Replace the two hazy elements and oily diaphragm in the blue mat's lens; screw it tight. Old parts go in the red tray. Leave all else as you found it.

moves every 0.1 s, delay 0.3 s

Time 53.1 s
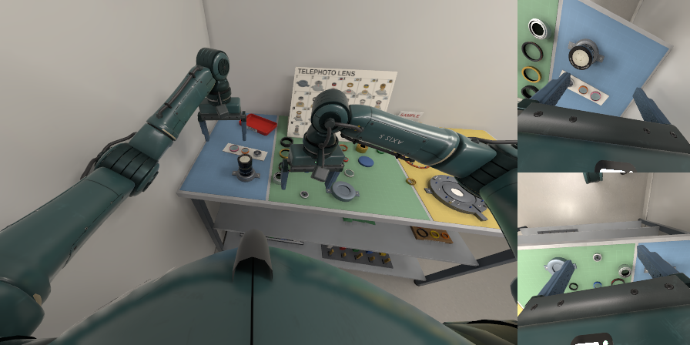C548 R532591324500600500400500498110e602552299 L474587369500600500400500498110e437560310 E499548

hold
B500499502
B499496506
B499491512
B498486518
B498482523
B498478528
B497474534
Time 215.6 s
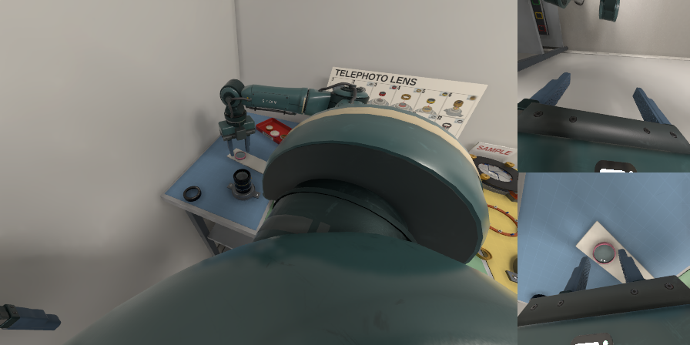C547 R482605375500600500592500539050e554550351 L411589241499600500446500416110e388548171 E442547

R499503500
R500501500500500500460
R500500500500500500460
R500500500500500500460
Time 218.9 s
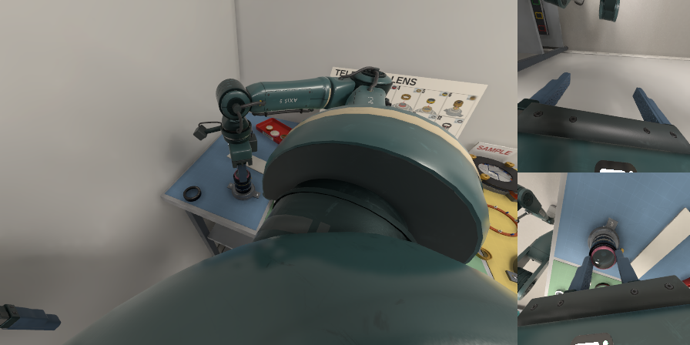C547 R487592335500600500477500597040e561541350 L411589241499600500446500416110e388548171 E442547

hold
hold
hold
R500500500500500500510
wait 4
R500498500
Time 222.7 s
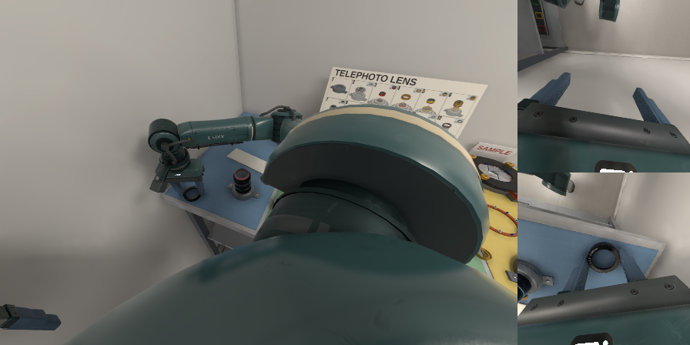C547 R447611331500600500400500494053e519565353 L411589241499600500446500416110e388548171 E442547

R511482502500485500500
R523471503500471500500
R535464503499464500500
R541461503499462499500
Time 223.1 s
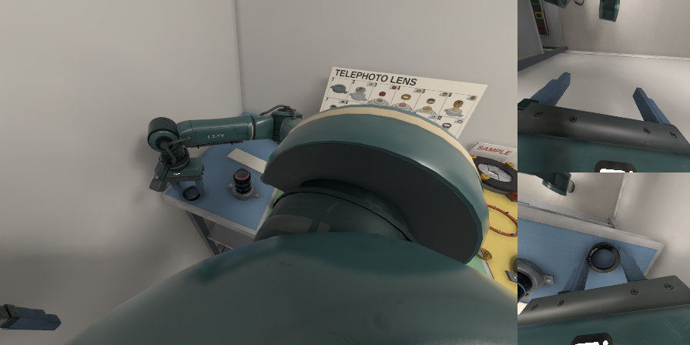C547 R447609331500600500400500493053e519564353 L411589241499600500446500416110e388548171 E442547

R545461504500462499500
R547464505500463499500
R551471505500463499500
R551481505499463499500
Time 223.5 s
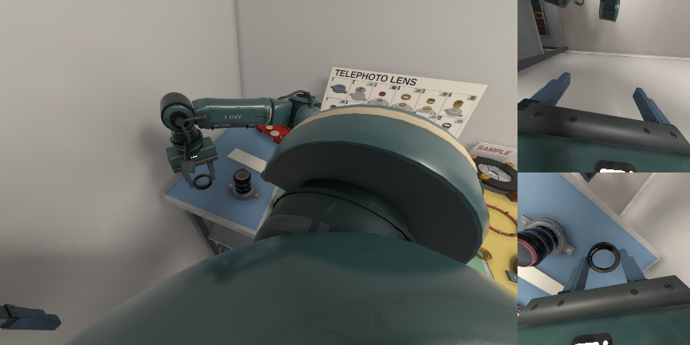C547 R461595332499600500415499447053e531555356 L411589241499600500446500416110e388548171 E442547

R539500503499462499500
R522516501500465500500
R509515501500478500500
R503506501500492500500
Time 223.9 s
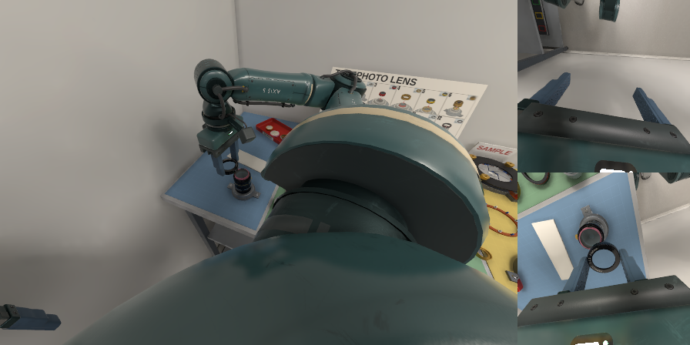C547 R482582334499600500456500410053e553542353 L411589241499600500446500416110e388548171 E442547

hold
R500500500500500500500
hold
R499501500
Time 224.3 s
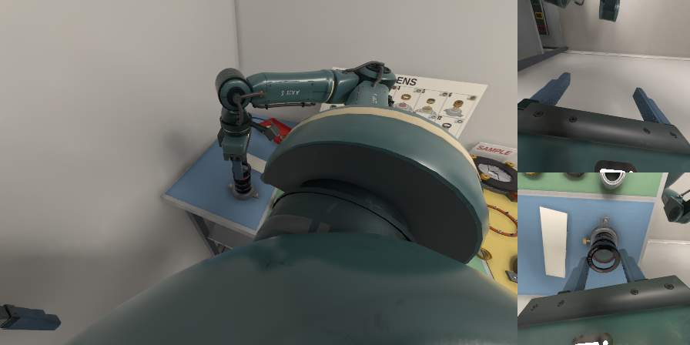C547 R488587335500600500488500401053e561538349 L411589241499600500446500416110e388548171 E442547

R499503500
R499507500
R500510500
R500509500
R500505500500504500500
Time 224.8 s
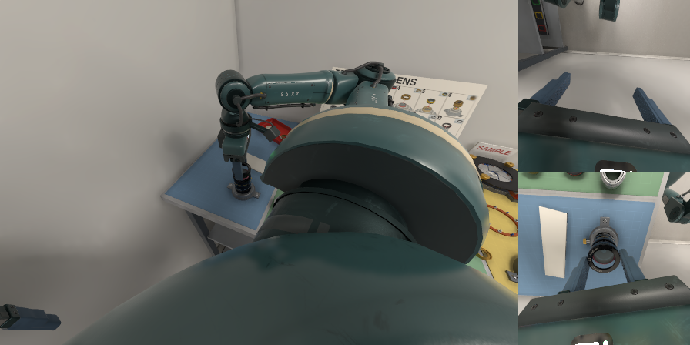C547 R487588335500600500488500401053e561539349 L411589241499600500446500416110e388548171 E442547

R500502500500523500500
R500502500500545500500
R500502500500556500500
R500502500500558500500
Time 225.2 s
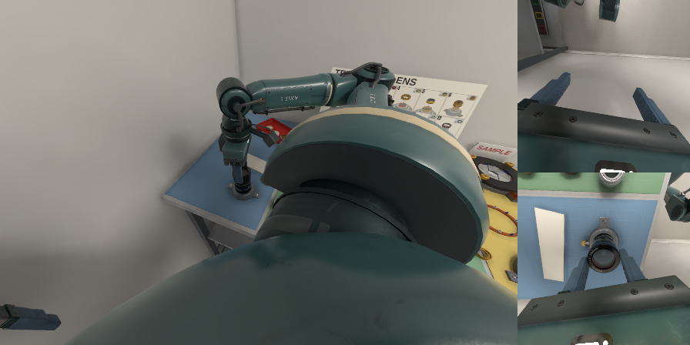C547 R487591335500600500482500402053e561539350 L411589241499600500446500416110e388548171 E442547

R500502500500558500500
R500502500500558500500
R500502500500558500500
R500502500500558500500
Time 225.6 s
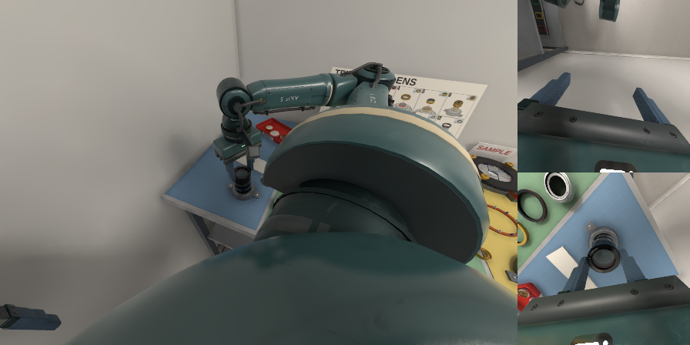C547 R487591335499600500417500445053e561539349 L411589241499600500446500416110e388548171 E442547

R500502500500559500500
R499502500500559500500
R499502500500558500500
R499502500500558500500
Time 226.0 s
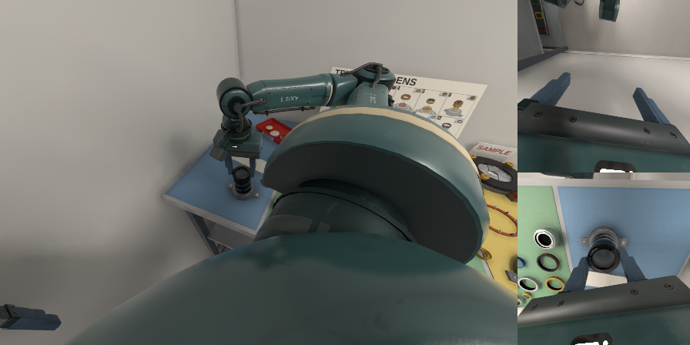C547 R487591335500600500403500526053e561539349 L411589241499600500446500416110e388548171 E442547

R499502500500559500500
R499502500500559500500
R499502500500558500500
R499502500500558500500
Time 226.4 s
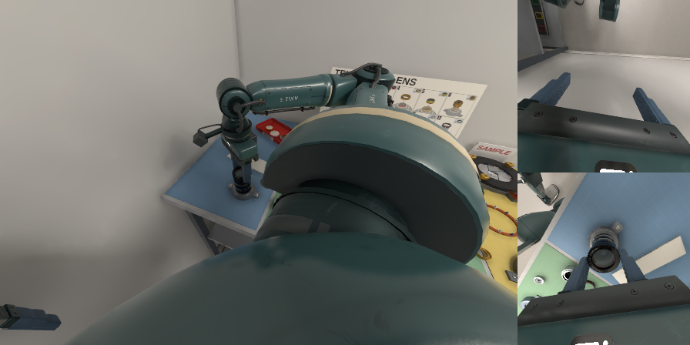C547 R487591335500600500456500590053e561539350 L411589241499600500446500416110e388548172 E442547

R499502500500559500500
R499502500500559500500
R499502500500558500500
R499502501500558500500
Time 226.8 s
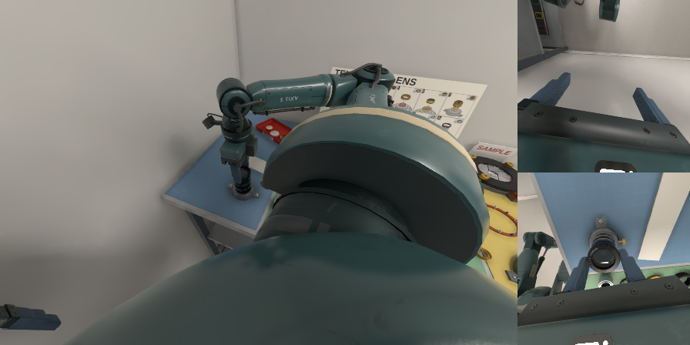C547 R487591335500600500539500592053e561539350 L411589241499600500446500416110e388548172 E442547

R499502501500558500500
R499502501500559500500
R499502501500559500500
R500502501500558500500
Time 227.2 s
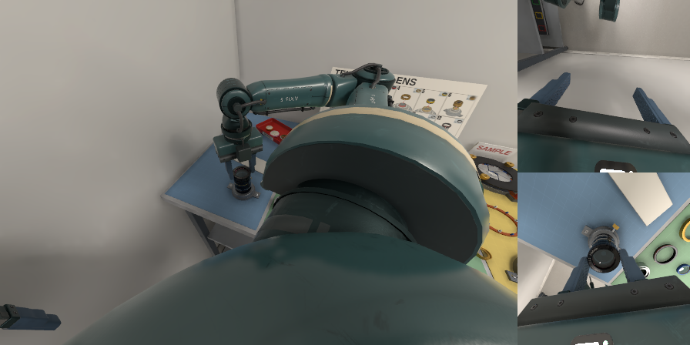C547 R487591335500600500595500531053e561539350 L411589241499600500446500416110e388548172 E442547

R500502501500558499500
R500502501500554499500
R500502500500535500500
R500501500500514500500
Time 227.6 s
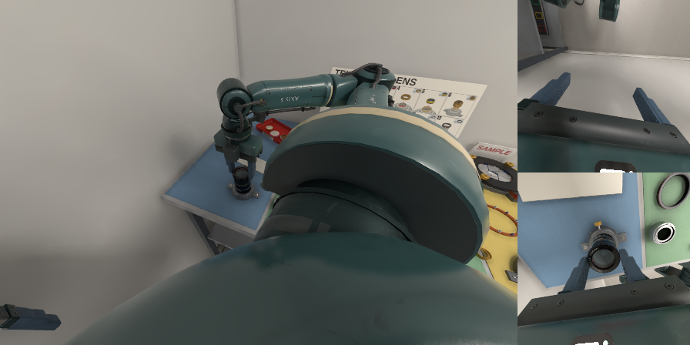C547 R487591335499600500586501449053e561539349 L411589241499600500446500416110e388548172 E442547

hold
hold
R500501500500475500510
R500501500500451500508
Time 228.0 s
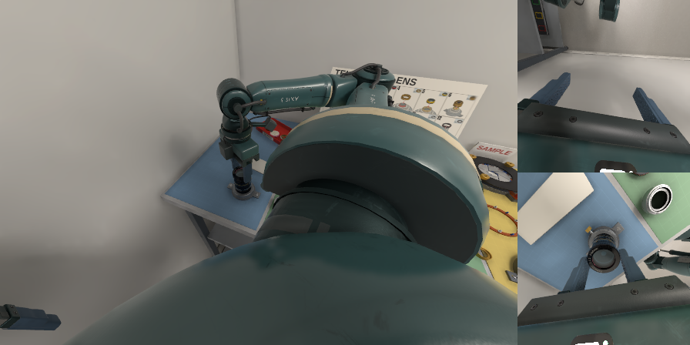C547 R487591335499600500558500418053e561539349 L411589241499600500446500416110e388548171 E442547

R500501501500441500500
R500500500500440500500
R500500500500440500500
R500500500500440500500
